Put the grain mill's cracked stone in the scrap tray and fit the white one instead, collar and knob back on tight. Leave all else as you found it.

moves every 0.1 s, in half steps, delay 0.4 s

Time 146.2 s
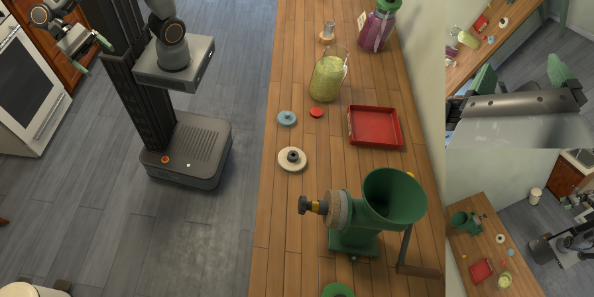C558 R398644418577543453439526425094e423592489

hold
B500500495
B500500482
B500500464
B500500448
R498500501 B500500437
B500500432
B500500433
B500500440
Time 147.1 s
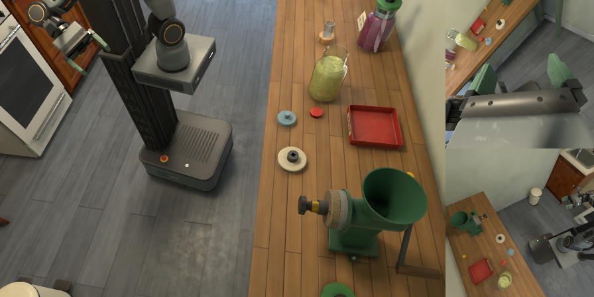C558 R392644420573543447434526429094e423592488

B500500450
B500500465
B500500482
R501500498 B504500491
B513500485
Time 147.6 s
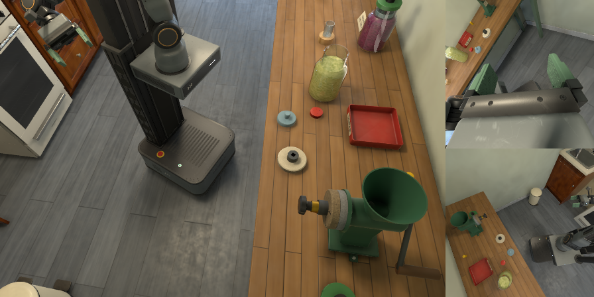C558 R374644429559543432419526447094e420592488

B526499469
B537498453
B546498441
R500500500 B553497434
B557496428
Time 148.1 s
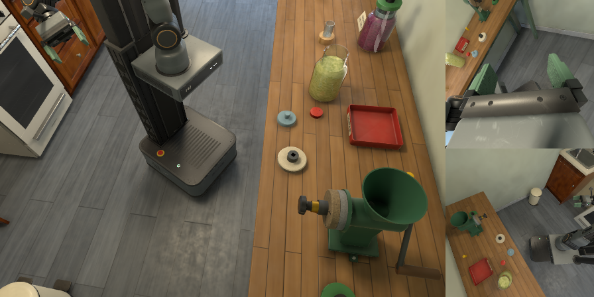C558 R371644430553543427416526453094e420592487

B558496426
B557496430
B553497435
B547497443
B538498454
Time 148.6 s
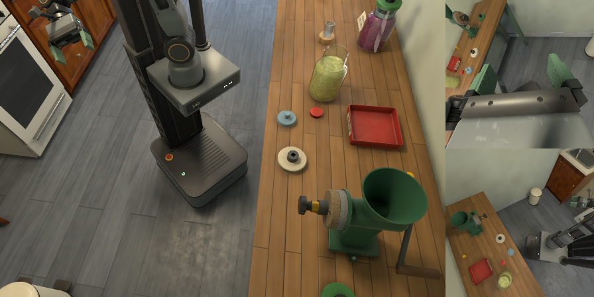C558 R376644425535543417407525474094e436592470

B527499468
B514499484
R498500502
hold
R500500500
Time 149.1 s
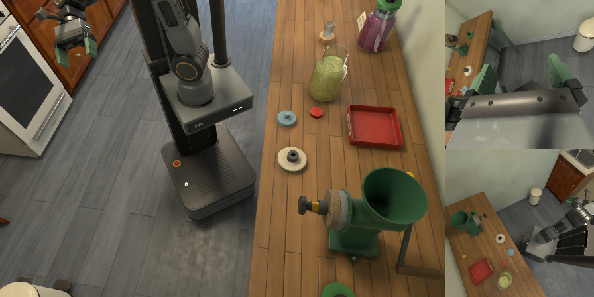C558 R379644419516544411403525495094e448592449

hold
hold
hold
B500500500 E508503
E532512
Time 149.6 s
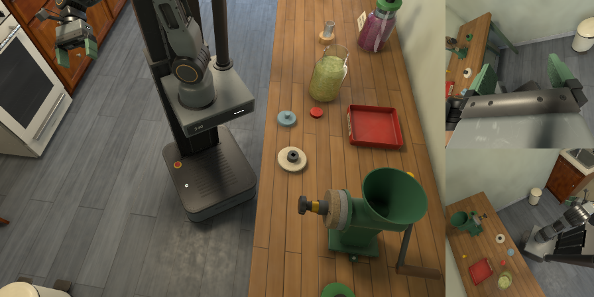C558 R379644419515543411403526496094e449592446

E565523
E594533
E608538
E601536
E575527
hold
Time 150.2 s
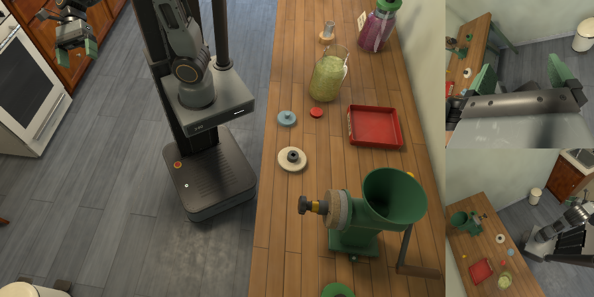C558 R379644419515543411403526497094e449592446

hold
hold
hold
hold
hold
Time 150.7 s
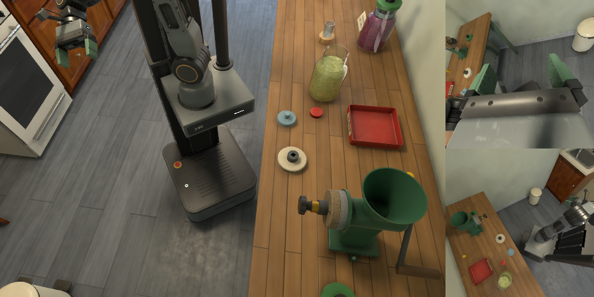C558 R379644419515543411403526496094e449592446

hold
R512502491502498497500
R527508481506498492500
R550514465511496486500
R569518452513494480500
R581520443515492477500
R586522440519492475500
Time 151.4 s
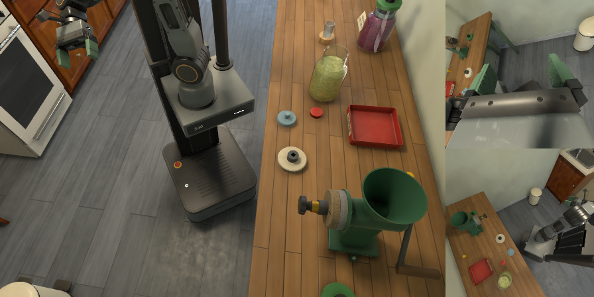C558 R381644417516544412404527496094e449592446

R588522441519492475500
R588522441518492473500
R586520440518492473500
R587520438518492473500
R589520440519492475500
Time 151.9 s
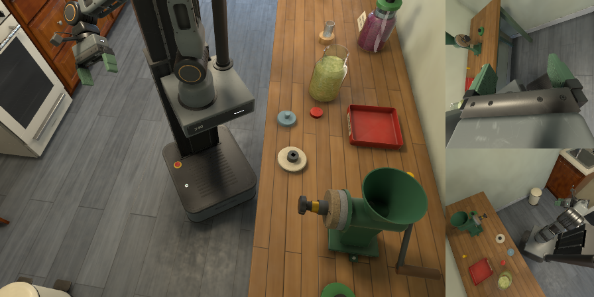C558 R401650404530552420411546496094e462591443

R589520440519492475500
R586520440518492473500
R586520440518492473500
R586520440518492473500
R587520438518492473500
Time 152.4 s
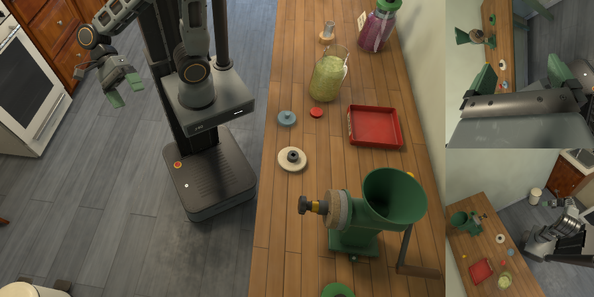C558 R424656388549555432425566500094e471592446

R587520438518494473500
R587520438518494473500
R587518438518492473500
R585518439518492473500
R585520439518494473500
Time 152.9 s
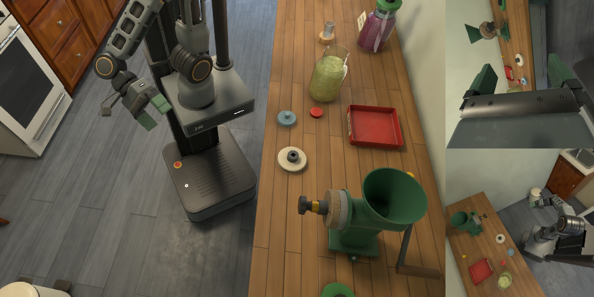C558 R448661372566552446442581508094e468591448

R586518437518494473500
R586518437518492473500
R586518437518492473500
R586518437518494473500
R586518437518494473500
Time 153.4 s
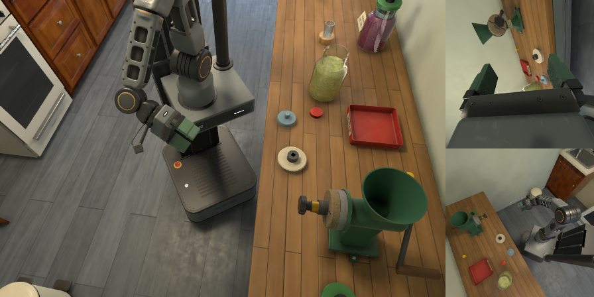C558 R471666356581543459462591519094e459591437

R586518437518494473500
R584518436518494473500
R584520436518494473500
R583518438518494473500
R582518439517494475500
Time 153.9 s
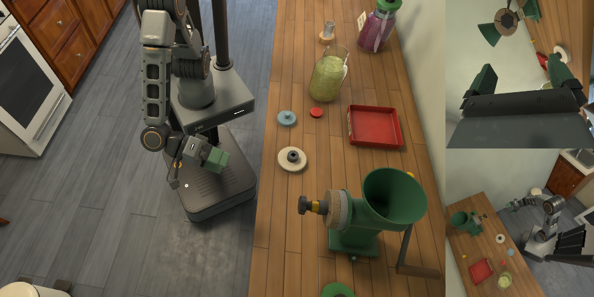C558 R494671340592528472482593533094e457596415

R579516442515494477500
R570516451513494480500
R562514459511496483500
R549512472507498488500
R540510480
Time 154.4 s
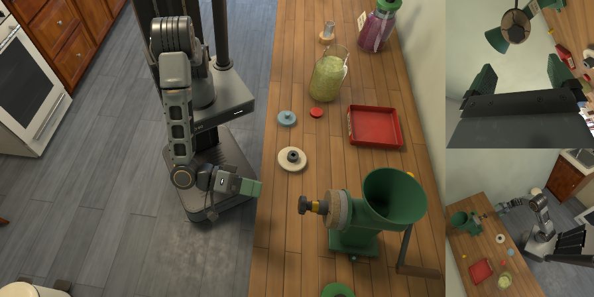C558 R516676324598510481500588548094e463609393

R530508487
R522506494
R514504495
R508502496
R504502498501500498500
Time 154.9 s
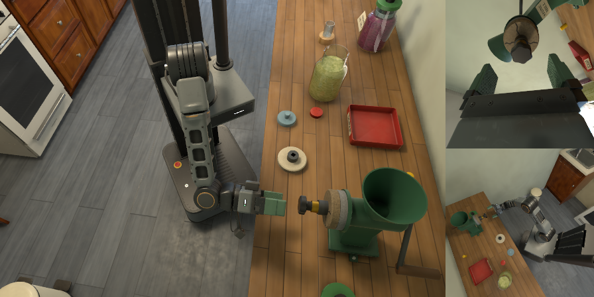C558 R531679316599500485508584554094e471620383

hold
hold
hold
R503498502501500498468
R508498503502498497500
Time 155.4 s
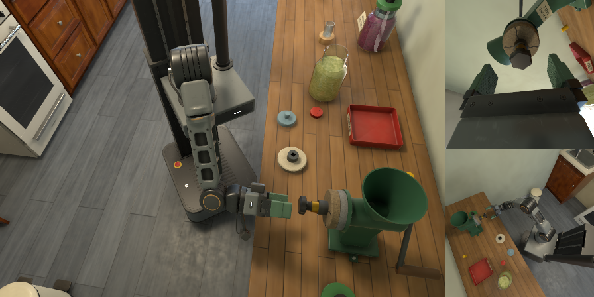C558 R533680315599500485509584554094e473621382

R515498504504498498500
R520498503
R529496502503500500500
R536498500506500499500
R540500498506500499500
R536500495
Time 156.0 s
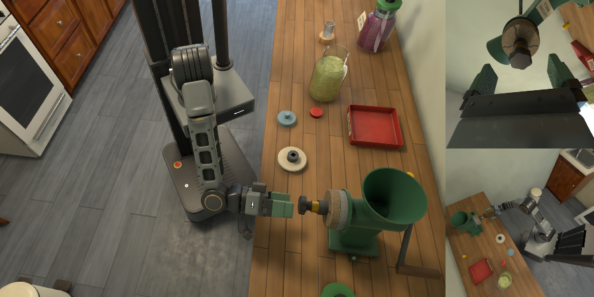C558 R535680315599499485509582556094e474622382

R526498495503500500500
R515498497506500499500
R508500499
R503500500
hold
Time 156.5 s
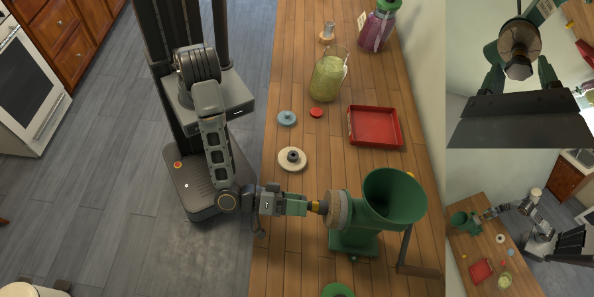C558 R544679315599499486510580559062e478623382

R497500500500500500473
R500500500
hold
hold
hold
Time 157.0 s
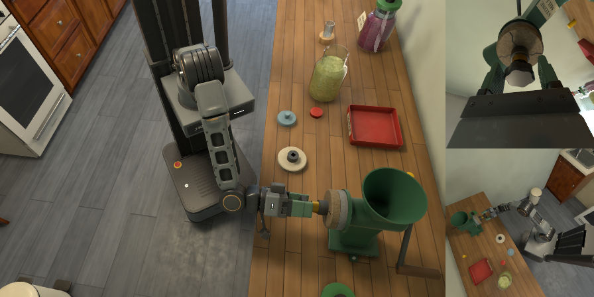C558 R546679315599499486510579561062e479623382

hold
hold
hold
hold
hold
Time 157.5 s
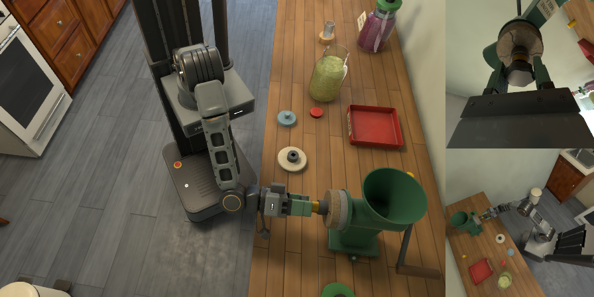C558 R546679315599499486510579561046e479623382

R500500500478500503500
R500500500451502508500
R500500500423502512500
R500500500401502515500
R500500500389502516500
R500500500388502515500
R500500500388502515500
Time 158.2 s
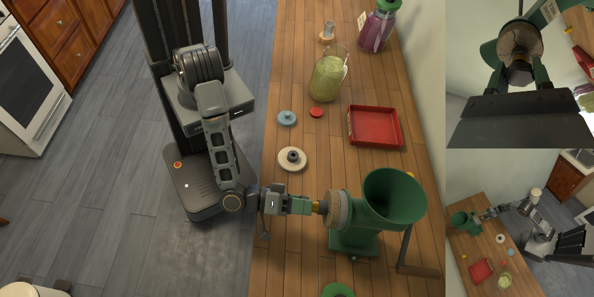C558 R546679315599499486508588547046e479623382

R500500500388502515500
R500500500389502516500
R500500500387502517500
R500500500387502517500
R500500500388502515500
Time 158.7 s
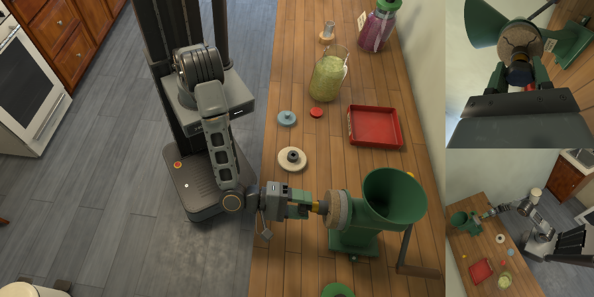C558 R546679315599499486494588453046e479623382

R500500500389502516500
R500500500388502515500
R500500500388504515500
R499500502388504515500
R499500502388504515500
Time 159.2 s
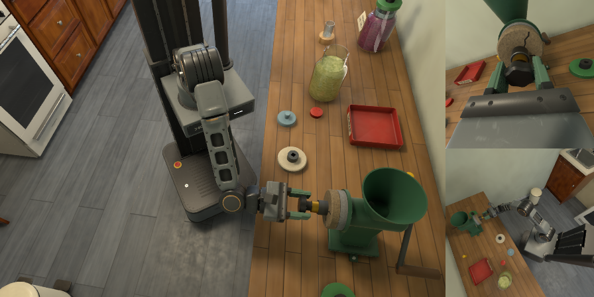C558 R546679315599499486486503401046e479623382

R499498502388504515500
R499500502388502515500
R499500502386502514500
R499500502386500514500
R499500502389500513500
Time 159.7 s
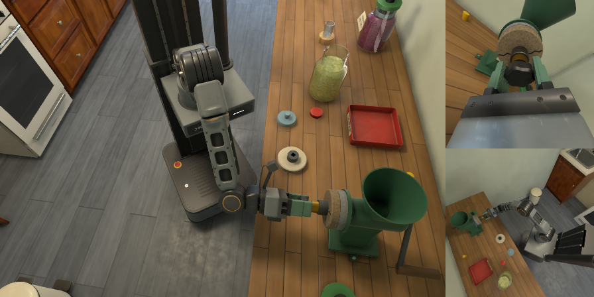C558 R546679315599500486493415447046e479623382

R499500502389500513500
R499500502388500515500
R499500502388500515500
R499500502388500515500
R499500502388500515500
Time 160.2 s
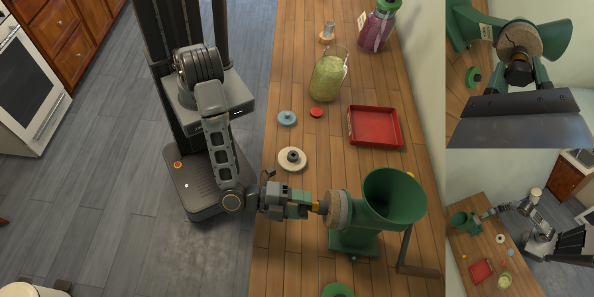C558 R546679315599500485507411546045e479623382

R499500502392500516500
R499500502412500513500
R500500500436500509500
R500500500466500505500
R500500500489500502500
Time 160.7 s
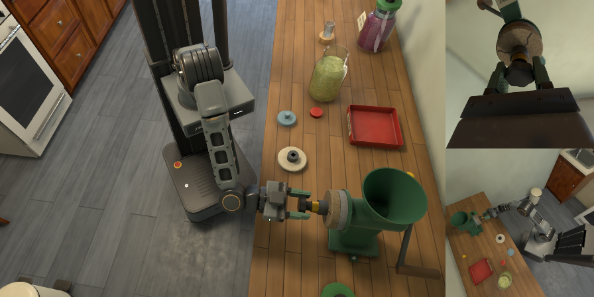C558 R546679315599499485515495599045e479623382

hold
hold
R500500500503502500510
R500500500511502498500
R500500500529500495500
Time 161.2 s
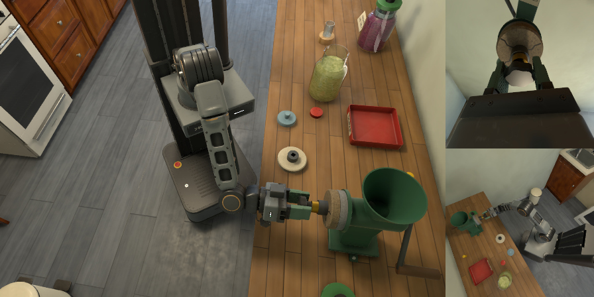C558 R546679315599499486513544589045e479623382

R500500500549500492500
R498500499576500490500
R500500500597500486500
R500500500609500483500
R500500500612500482500
R500500500611500484500
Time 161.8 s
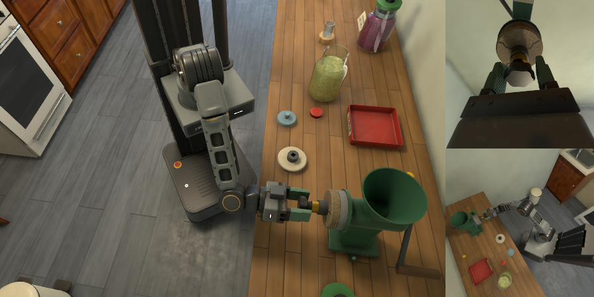C558 R546679315599499486514524596055e479623382

R500498500611500484500
R500498500612498482500
R500500500612498482500
R498502499612500482500
R500500500611500484500
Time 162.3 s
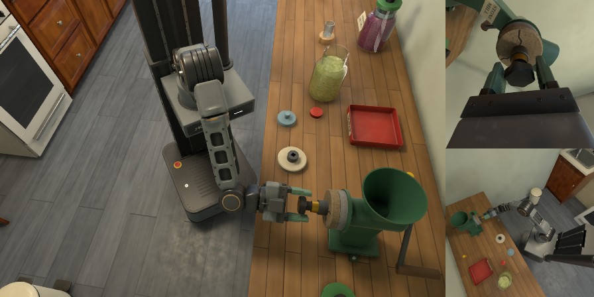C558 R546679315599499485511433574055e479623382

R500498500611500484500
R500500500610500481500
R500500500610500481500
R500500500612498482500
R500498500611498484500
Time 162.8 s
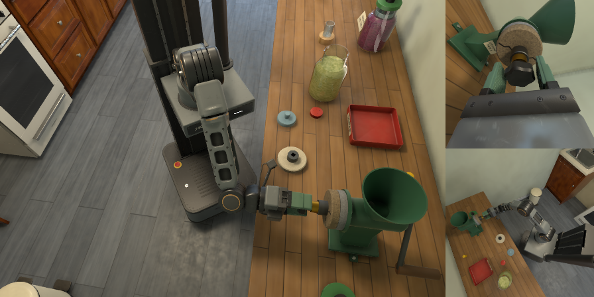C558 R546679315599499485496402480055e479623382

R500500500611500484500
R500500500611500484500
R499500502612500482500
R500500500610500481500
R500500500610500481500
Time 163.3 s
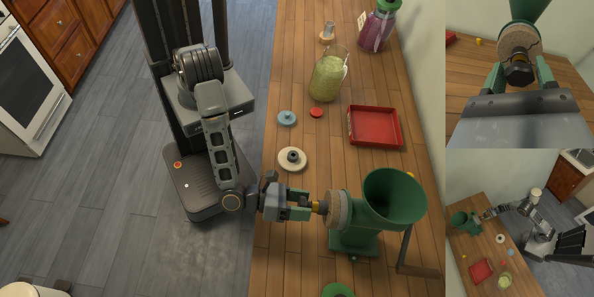C558 R546679315599499485486467407055e479623382

R500500500612498482500
R500500500612498482500
R500500500611498484500
R500500500611500484500
R500500500611500484500
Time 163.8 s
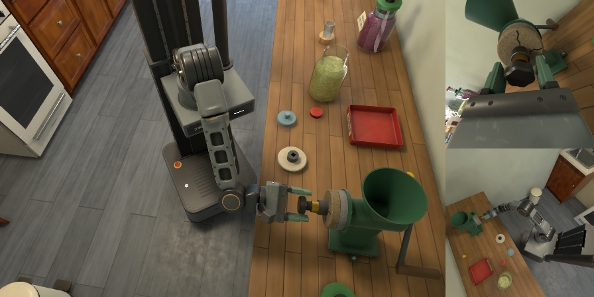C558 R546679315599499485489564424055e479623382

R500500500608500484480
R500500500588498487500
R500498500558500489500
R498500499511500498500
R500500500465500506500
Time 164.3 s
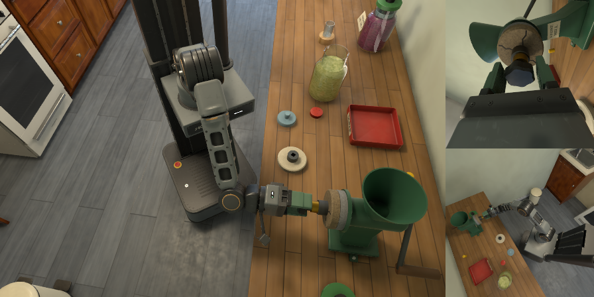C558 R546679315599499485503599516055e479623382

R500500500426500511500
R500500500401500515500
R500500500391502517500
R500500500388502518500
R500500500388502518500
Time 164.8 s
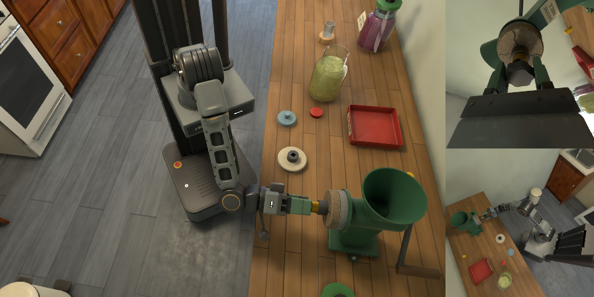C558 R546679315599499485508588547046e479623382

R500498500388502518500
R500498500388502518500
R500498500388502518500
R500498500387502517500
R500498500387504517500
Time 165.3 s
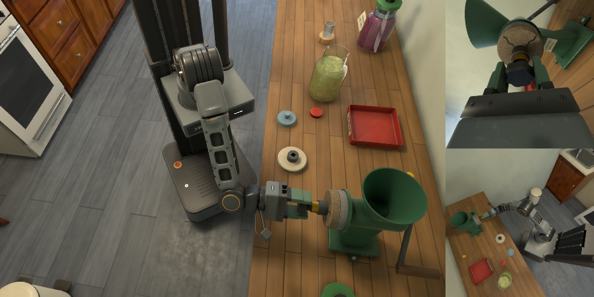C558 R546679315599499485494588453046e479623382

R500498500387504517500
R500498500388504515500
R500498500388504515500
R500498500388504515500
R499498502388504515500
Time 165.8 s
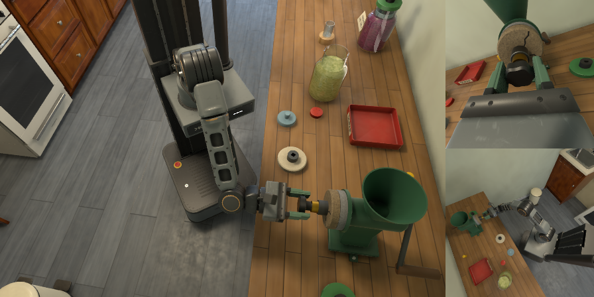C558 R546679315599499486486504401046e479623382

R499498502388504515500
R499498502388502515500
R499498502388502515500
R499498502388502515500
R499498502388500515500
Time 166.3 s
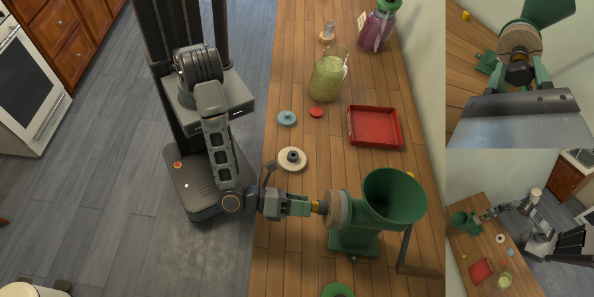C558 R546679315599500486493416447046e479623382

R499498502388500515500
R499500502388500515500
R499500502388500515500
R499500502387500517500
R499500502387500517500
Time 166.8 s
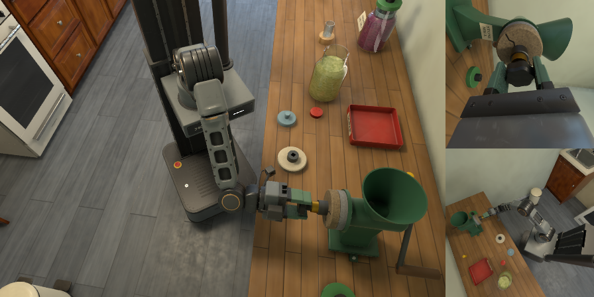C558 R546679315599500485507411545046e479623382

R499500502392500516500
R499500502412500513500
R500500500437500510500
R500500500466500505500
hold
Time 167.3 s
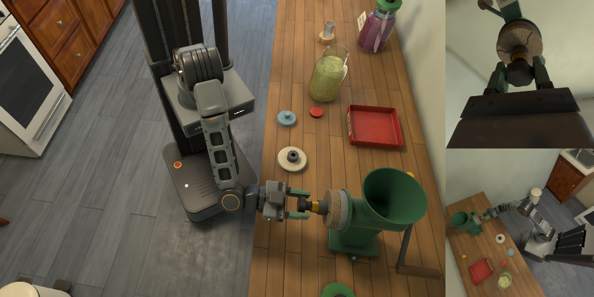C558 R546679315599499485515495599046e479623382

hold
R500500500503500500510
R500500500511500498509
R500500500529500495500
R500500500549500492500
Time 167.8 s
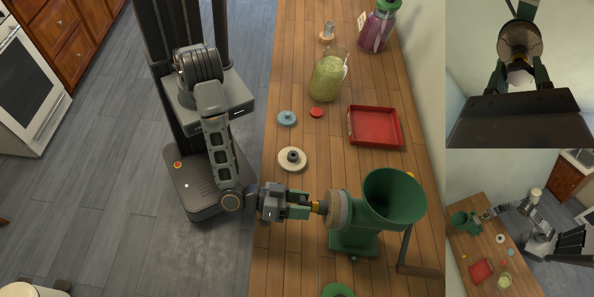C558 R546679315599499485514543589046e479623382

R500500500576500490500
R500500500598500484500
R500500500609500483500
R500500500612498482500
R500498500611498484500
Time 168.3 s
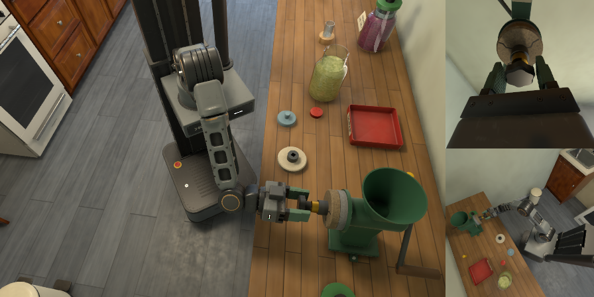C558 R546679315599499485515517597055e479623382

R500500500611498484500
R500500500612500482500
R500500500612500482500
R500500500609500483500
R500500500609498483500
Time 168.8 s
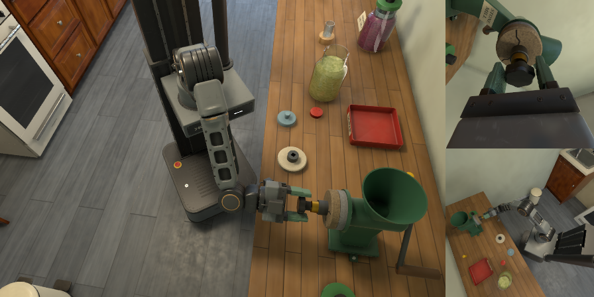C558 R546679315599499485509426566055e479623382

R500500500612498482500
R498500499612500482500
R498500499612500482500
R500500500612498482500
R500500500611498484500
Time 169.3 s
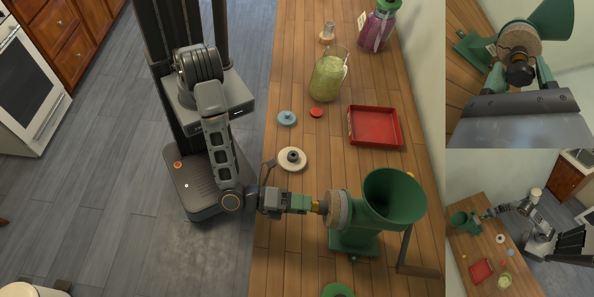C558 R546679315599499485495405471055e479623382

R500500500611500484500
R499498502611500484500
R500498500610500481500
R500500500612500482500
R500502500612498482500
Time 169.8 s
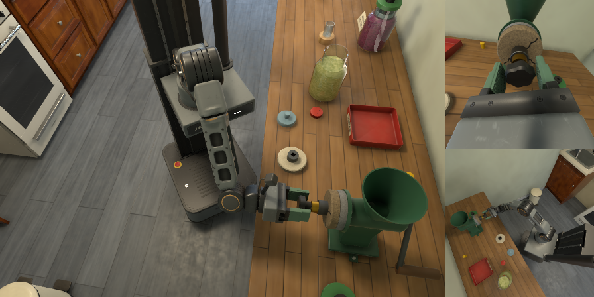C558 R546679315599499485485477404055e479623382

R500500500611498484500
R500500500611500484500
R500498500611500484500
R500500500612500482500
R500500500610500481500
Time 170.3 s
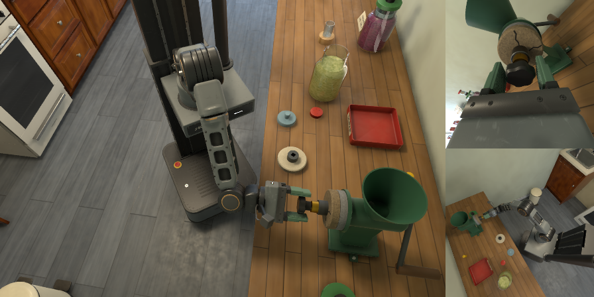C558 R546679315599499485491572432055e479623382

R500500500606498483480
R500500500588498487500
R500500500560500491500
R500500500511500498500
R500500500465500506500
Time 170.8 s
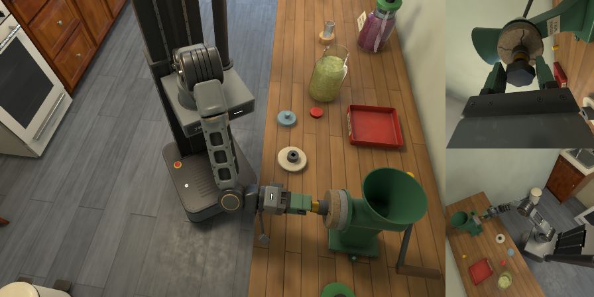C558 R546679315599499485505596526055e479623382

R500500500426500511500
R500500500401502515500
R500500500391502517500
R500500500388502518500
R500498500388502518500
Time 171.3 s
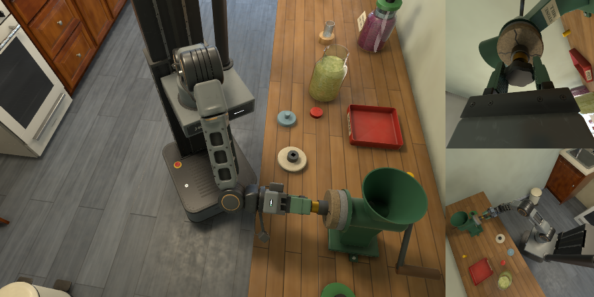C558 R546679315599499485507591541046e479623382

R500498500388502518500
R500498500388502518500
R500498500387502517500
R500498500387502517500
R500498500388502518500
